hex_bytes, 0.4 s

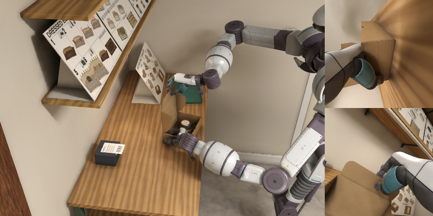R 44 1039 1663, -52 83 23, -76 -56 31, 0, tips 21 48 153, 31 67 154, 4 66 155. L 27 1269 1529, -75 52 40, -45 4 -89, 3, tips 21 -42 153, 29 -65 154, 6 -66 155. Base. Camera 2149, 0 57 82, 100 0 0

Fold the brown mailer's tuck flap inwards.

80875D80C474807806FFF7F07FE8038008008008057F57F0800800800800800800FFF800800800800800800800800800800800800
